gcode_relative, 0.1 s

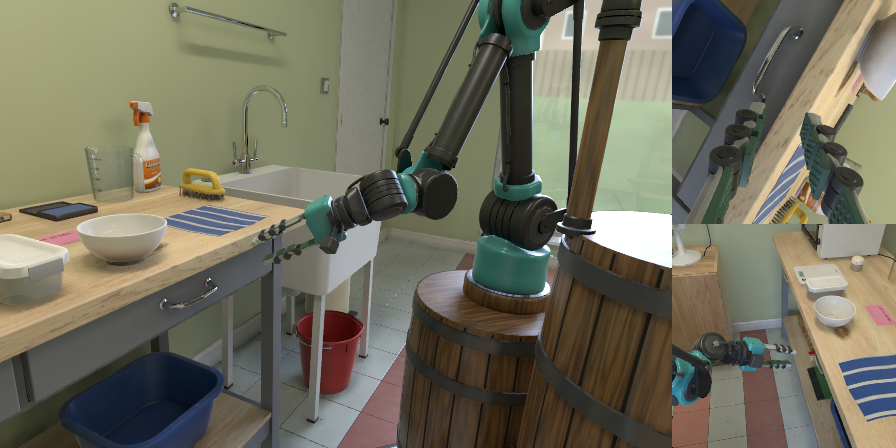R 235 542 167, 43 76 -50, 8 51 85, 32. Camera -598 694 465, 91 -32 -28, -32 -95 5

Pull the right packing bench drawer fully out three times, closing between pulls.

G91 G1 X1.2 Y12.0 Z-16.7 A2.0 B4.4 C-2.0 S31.9
